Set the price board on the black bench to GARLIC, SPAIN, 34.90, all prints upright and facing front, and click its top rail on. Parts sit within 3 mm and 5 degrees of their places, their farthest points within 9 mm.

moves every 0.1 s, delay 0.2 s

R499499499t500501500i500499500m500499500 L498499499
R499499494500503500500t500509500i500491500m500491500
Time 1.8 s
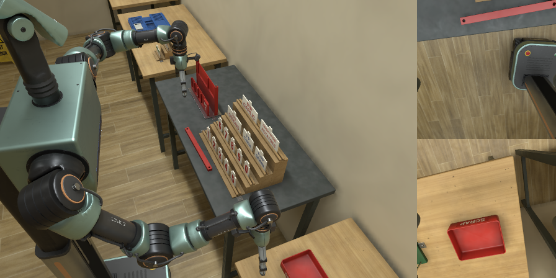C546 R534738362500600500481500598126t500425646i512574647m488574647e460704347 L469701531500600500519500402126t500575645i512426647m488426647e390657533

R499500487501507499500t500512500i500488500m500488500
R500500479501512499500t500511500i500489500m500489500
R501499473501516499500t500508499i500490499m500490499
R501498470501519499500t500506500i500489500m500489500
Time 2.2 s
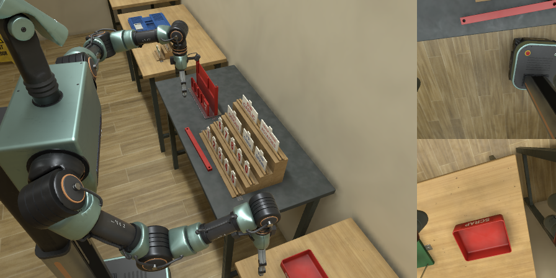C546 R534738358500600500490500599108t500436646i512562647m488562647e460704343 L469701531500600500519500402126t500575645i512426647m488426647e390657533

R500498469501519499500t500506500i500489500m500489500
R499497469501519499500t500506500i500488500m500488500
R498496470501519499500t500507500i500489500m500489500
R496495471501518499500t500508500i500489500m500489500
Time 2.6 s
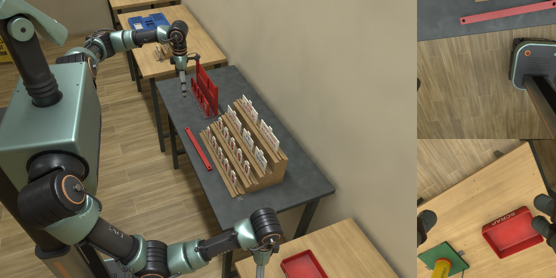C546 R535737345502600501517498599088t500444646i512549647m488549647e459704331 L469701531500600500519500402126t500575645i512426647m488426647e390657533

R495496470501518499500t500508500i500488500m500488500
R495495469501519499500t500509500i500488500m500488500
R496495470501519499500t500509500i500488500m500488500
R497495474501517499500t500509500i500488500m500488500
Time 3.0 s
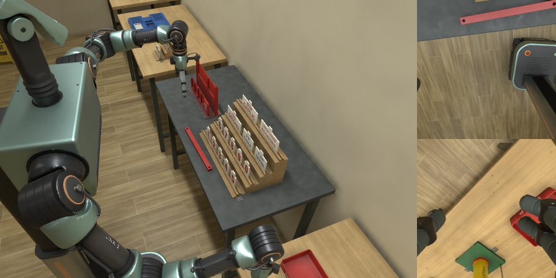C546 R534735333504600502543497590065t500453646i512536647m488536647e457703318 L469701531500600500519500402126t500575645i512426647m488426647e390657533

R497495478501514499500t500511500i500487500m500487500
R497497485501509499500t500512500i500487500m500487500
R498499493t500512500i500494500m500494500
R499499498500501500500t500513500i500494500m500494500
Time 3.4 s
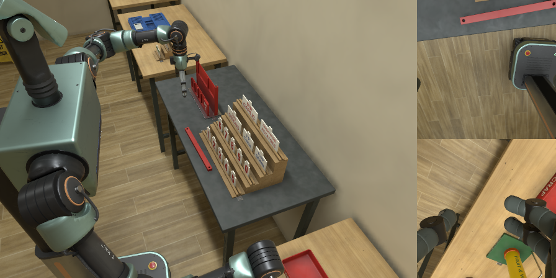C546 R533734324506600502560495580038t500466646i512521647m488521647e455701308 L469701531500600500519500402126t500575645i512426647m488426647e390657533

Rt500513500
R500499500t500505499i500495499m500495499
Rt500503500i500498500m500498500 B500501501
Rt500506498i500496498m500496498 B501506505
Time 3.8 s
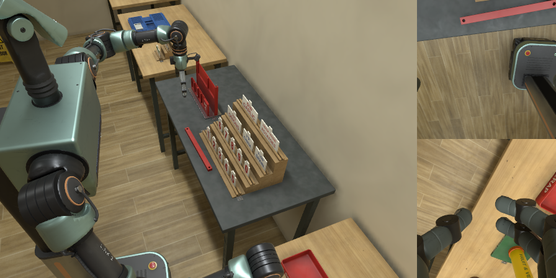C546 R533734324506600502561495579018t500480646i512515647m488515647e455700308 L469701531500600500519500402126t500575645i512426647m488426647e390657533

Rt500518493i500488495m500488495 B501515511
Rt500502500i500501500m500501500 B502526518
Rt500498502 B502535524
B503542530
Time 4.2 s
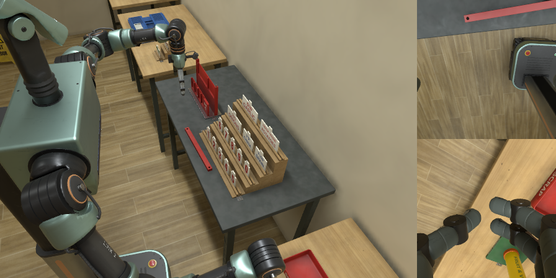C546 R535735332506600503558494581001t500490642i512508644m488508644e457700316 L464700536500600501522501403126t500575645i512426647m488426647e385657538

B503549536
B503556541
B503562545
L497499500 B503566548
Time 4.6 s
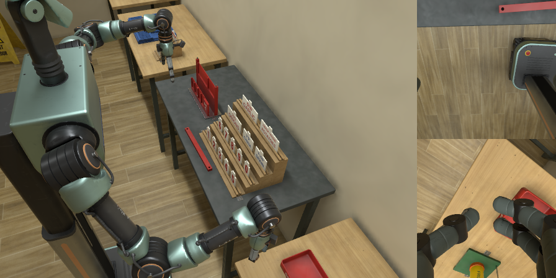C546 R537734368505600503550495587013t500484646i512515646m488515646e461700343 L446701565500600500532500405126t500575645i512426647m488426647e368657557

B502570551
B502572553
B503573553
B503572552
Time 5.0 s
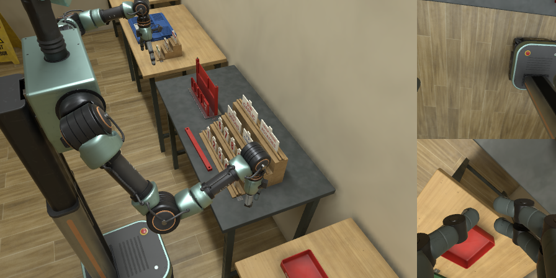C546 R534734418505600504537495593013t500484646i512515646m488515646e463700382 L415701599500600500546500411126t500575645i512426647m488426647e339657580

B503572552
B503567549
B503564547
B503559543
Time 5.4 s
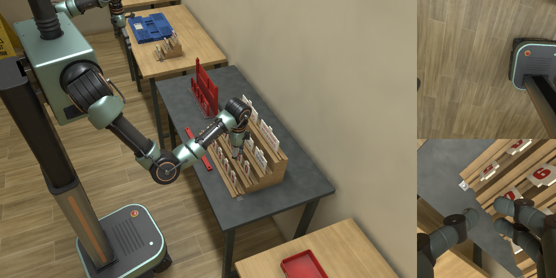C546 R522734470504600504522495597013t500484646i512515646m488515646e458700423 L378701631500600500558500419126t500575645i512426647m488426647e306657600

B502553539
B502547535
B502538529
B502531523
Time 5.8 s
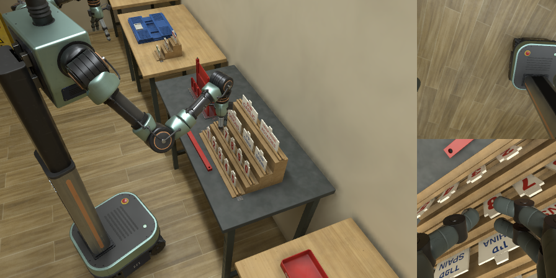C546 R509734507504600504511495599013t500484646i512515646m488515646e451700452 L347701651500600499567499426126t500575645i512426647m488426647e279657611

B502522516
B501511508
hold
hold
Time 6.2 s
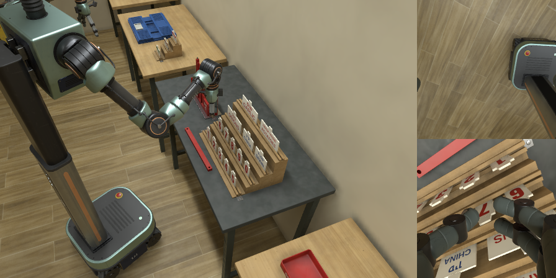C546 R501733522504600504506495600013t500484646i512515646m488515646e446700465 L332701658500600499571499430126t500575645i512426647m488426647e267657615

hold
hold
hold
hold
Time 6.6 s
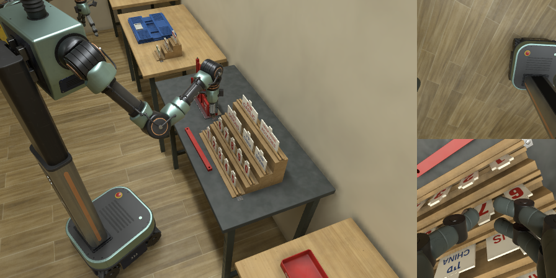C546 R503734521503600505506495600013t500484646i512515646m488515646e446700465 L334700656500600500571500429126t500575645i512426647m488426647e267657615

hold
hold
hold
R504501492501504500500
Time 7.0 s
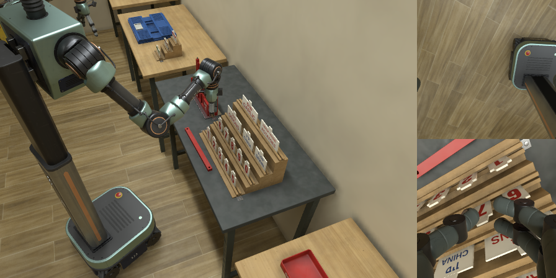C546 R502734522504600505506495600013t500484646i512515646m488515646e446700465 L333701657500600500571500429126t500575645i512426647m488426647e267657615

R508502486501508500500
R513504477501512500500
R517506471501516500500
R520506468501518500500
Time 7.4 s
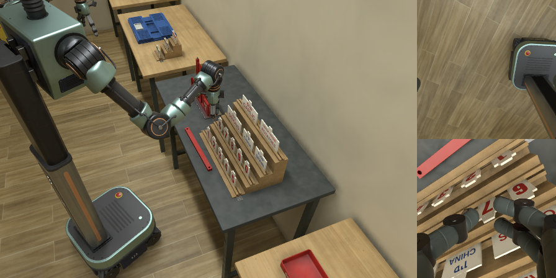C546 R505735517504600505516494599013t500484646i512515646m488515646e448699460 L333701657500600500571500429126t500575645i512426647m488426647e267657615

R520505468501518500500
R520505468502519499500
R519505469502518499500
R519504469501518500500
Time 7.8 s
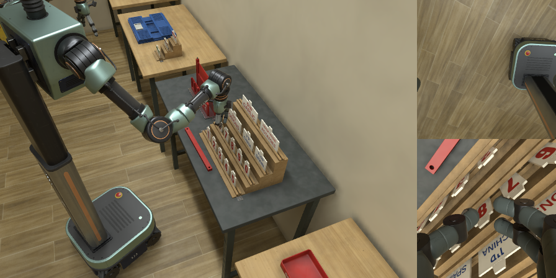C546 R514738504506600506541492591013t500484646i512515646m488515646e451693449 L333701657500600500571500429126t500575645i512426647m488426647e267657615

R519504469501518500500
R519505469501518499500
R519505468502518499500
R519504469502518500500
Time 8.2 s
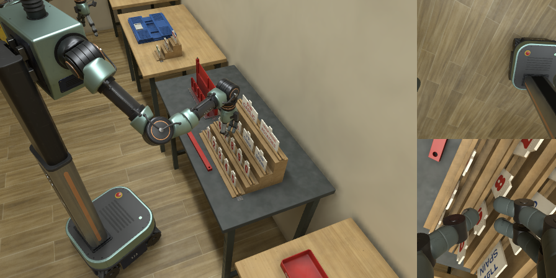C546 R522740492508600506563491577013t500484646i512515646m488515646e454687440 L333701657500600500571500429126t500575645i512426647m488426647e267657615

R519505469501518500500
R519506470501518499500
R519507469501518499500
R518509469501518500500
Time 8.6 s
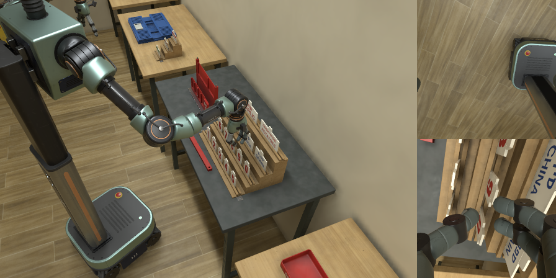C546 R530742479509599506581489558013t500484646i512515646m488515646e455682436 L333701657500600500571500429126t500575645i512426647m488426647e267657615

R517510473501517500500
R512512480501512499500
R507512487501506499500
R502507494500502499500
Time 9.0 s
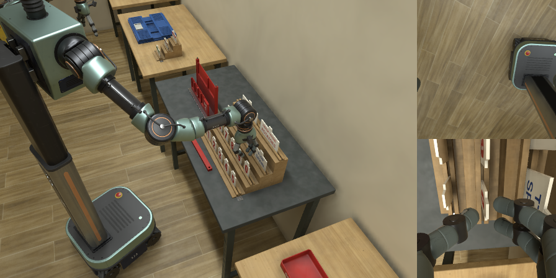C546 R537747468511599505592488538013t500484646i512515646m488515646e457680437 L333701657500600500571500429126t500575645i512426647m488426647e267657615

R500501498
hold
hold
hold
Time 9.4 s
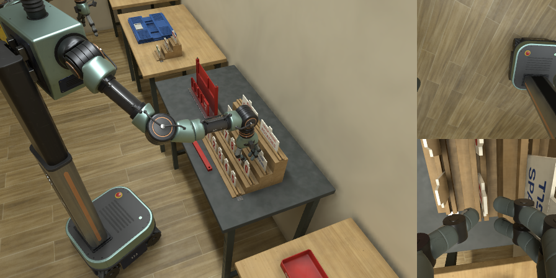C546 R538749467511599505593488536013t500484646i512515646m488515646e457681437 L333701657500600500571500429126t500575645i512426647m488426647e267657615

hold
R499498499
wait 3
R500504499
R500510499500500501500
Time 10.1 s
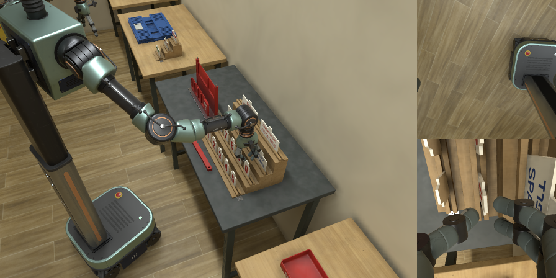C546 R538749467512599505592488536013t500484646i512515646m488515646e457681437 L333701657500600500571500429126t500575645i512426647m488426647e267657615

R500515500
R500516501t500504500i500496500m500496500
R500515500t500505500
R499511500t500505500i500495500m500495500
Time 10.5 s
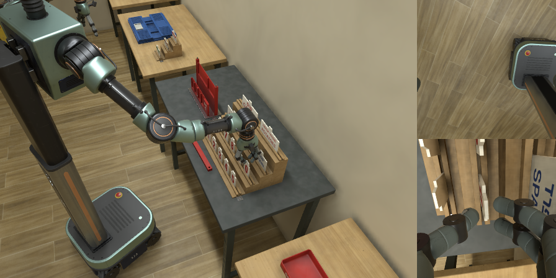C546 R538754467510599505593489536012t500485646i512514646m488514646e457683441 L333701657500600500571500429126t500575645i512426647m488426647e267657615

R499506499t500505500i500495500m500495500
Rt500505500i500495500m500495500
R499499499t500505500i500495500m500495500
Rt500502499i500499499m500499499
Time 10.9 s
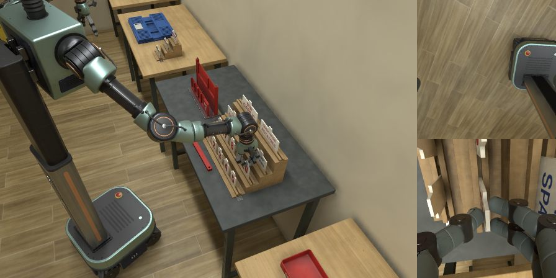C546 R539758467511599505593488536001t500490646i512509647m488509647e457684443 L333701657500600500571500429126t500575645i512426647m488426647e267657615

Rt500505497i500496498m500496498
R499498499t500509495i500494497m500494497
R500492499
R498485500i500493497m500493497
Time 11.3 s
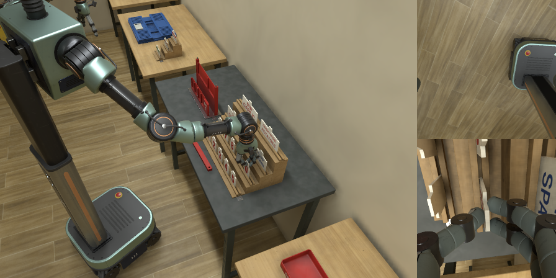C546 R538758467511599505593489536000t500491645i512509647m488509647e457684443 L333701657500600500571500429126t500575645i512426647m488426647e267657615

R491478506
R481475514
R471477525
R463481536
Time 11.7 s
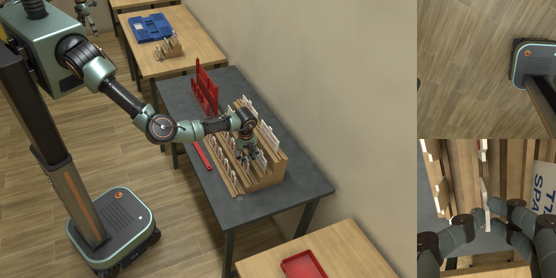C546 R535750470511599504593488536000t500492645i512508646m488508646e456682437 L333701657500600500571500429126t500575645i512426647m488426647e267657615

R462486543500500500500
R464489546
R467491549501500500500
R470493551
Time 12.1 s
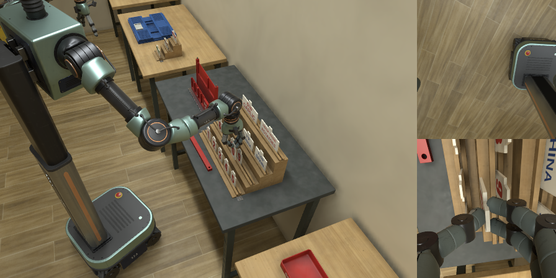C546 R521744486511599504592488536000t500492645i512508646m488508646e451685435 L333701657500600500571500429126t500575645i512426647m488426647e267657615

R473494552
R474495552500500500500
R476496554
R478496554
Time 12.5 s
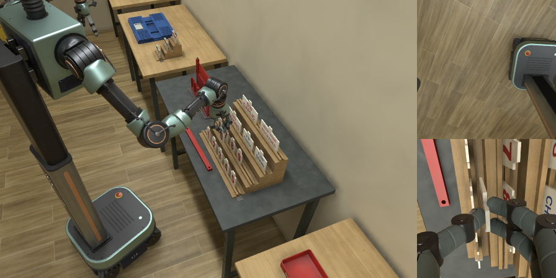C546 R509742508512599505592487536000t500492645i512508646m488508646e446698450 L333701657500600500571500429126t500575645i512426647m488426647e267657615

R479496556
R481497555
R483497557
R485498555
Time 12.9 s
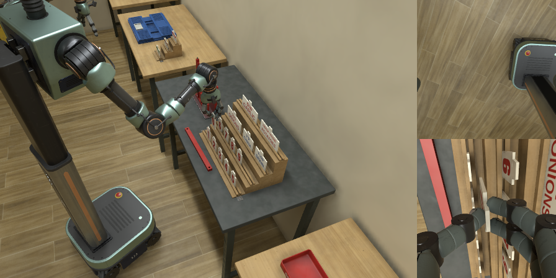C546 R501740532512599505592488536000t500492645i512508646m488508646e439705476 L333701657500600500571500429126t500575645i512426647m488426647e267657615

R485498555
R486498557
R488498556
R489499557
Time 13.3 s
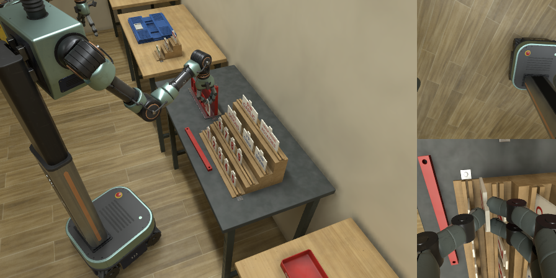C546 R495740556511599504592488536000t500492645i512508646m488508646e433702499 L333701657500600500571500429126t500575645i512426647m488426647e267657615

R491500556
R492501556
R494502548
R495504541
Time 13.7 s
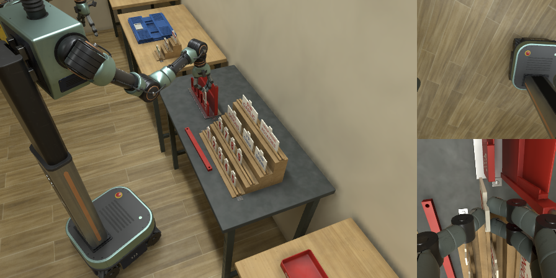C546 R491740580511599504592488536000t500492645i512508646m488508646e432691517 L333701657500600500571500429126t500575645i512426647m488426647e267657615

R496506533
R497509523
R498510512500500501500
R498506504
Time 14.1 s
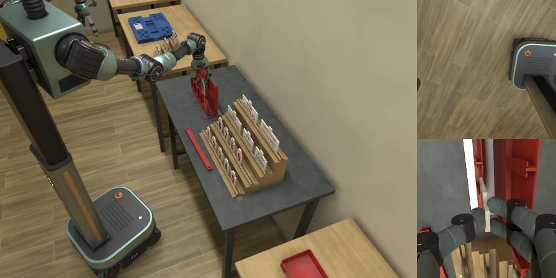C546 R489743595512599504592488536000t500492645i512508646m488508646e436677528 L333701657500600500571500429126t500575645i512426647m488426647e267657615

R499500500501500500500
hold
hold
R500501496500500501500
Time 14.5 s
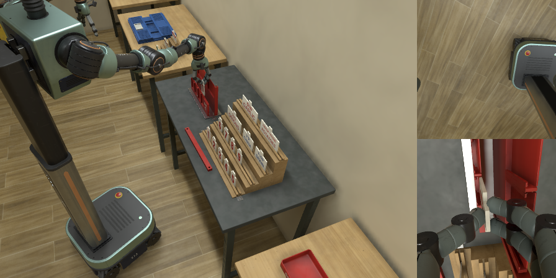C546 R489745597511599504593488536000t500492645i512508646m488508646e437673530 L333701657500600500571500429126t500575645i512426647m488426647e267657615

R500504495
R500506495501500501500
R499507495501500501500
R499508495
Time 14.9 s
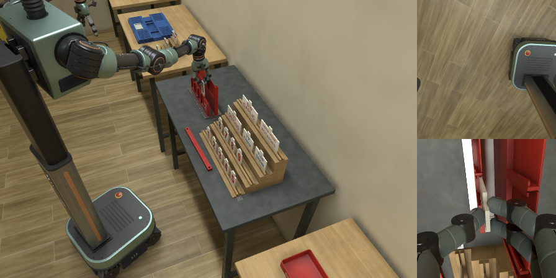C546 R489747596510599505593489536000t500492645i512508646m488508646e438673529 L333701657500600500571500429126t500575645i512426647m488426647e267657615

R499508496501500499500
R499509498503500495500
R498510498504500490500
R497513497505500487500
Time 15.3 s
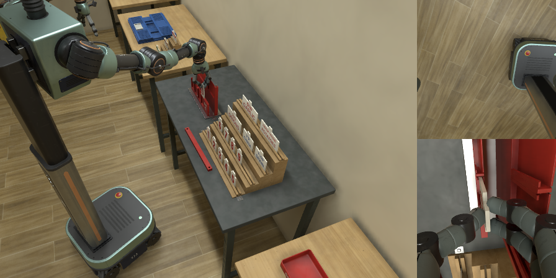C546 R489750596512599506592486536000t500492645i512508646m488508646e437676528 L333701657500600500571500429126t500575645i512426647m488426647e267657615

R497516497506500485500
R498518497505500488500
R498520497
R500519498501500498500
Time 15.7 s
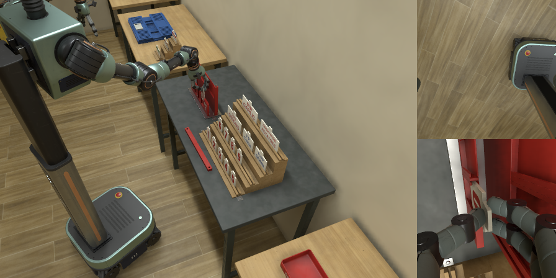C546 R488757596530595513588467534000t500492645i512509647m488509647e426690523 L333701657500600500571500429126t500575645i512426647m488426647e267657615

R501517498t500507497
R500510498t500503499i500496499m500496499
R500503498t500499500i500501500m500501500
Rt500498500i500502500m500502500
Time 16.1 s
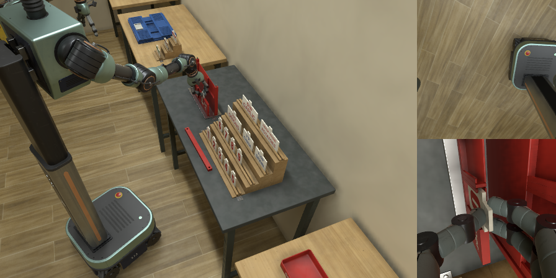C546 R488764596531594514588466534000t500492645i512509647m488509647e427689523 L333701657500600500571500429126t500575645i512426647m488426647e267657615

Rt500497500i500503500m500503500
Rt500496500i500504500m500503500
Rt500495500i500504500m500504500
Rt500496500
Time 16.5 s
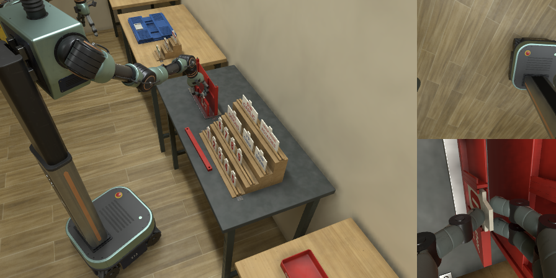C546 R488764596531594514588466534006t500489645i512512647m488512647e427689523 L333701657500600500571500429126t500575645i512426647m488426647e267657615

Rt500497500
hold
hold
hold
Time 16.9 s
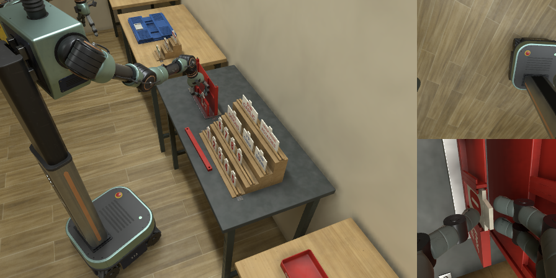C546 R489764596532594514588466534013t500484645i512515647m488515647e427689523 L333701657500600500571500429126t500575645i512426647m488426647e267657615

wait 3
R500499498
hold
hold
R500497498
R499491497
R498484496
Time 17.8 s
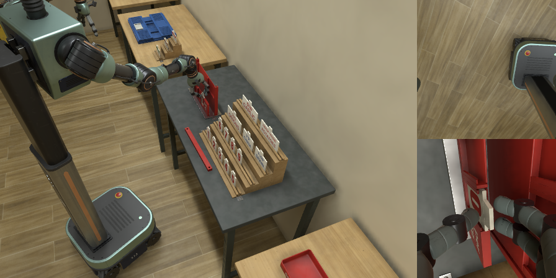C546 R489765596531594514588466534013t500484645i512515647m488515647e427689523 L333701657500600500571500429126t500575645i512426647m488426647e267657615

R499480487
R501479475499500501500
R506482459499500502500
R510485449499500502500
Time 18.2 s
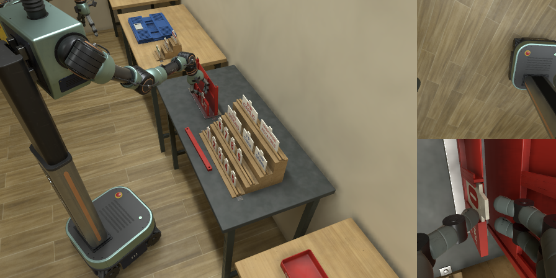C546 R488758593531594514588466534013t500484645i512515647m488515647e423695519 L333701657500600500571500429126t500575645i512426647m488426647e267657615

R514489442499500502500
R516490443499500502500
R519490444499500502500
R521491443498500503500
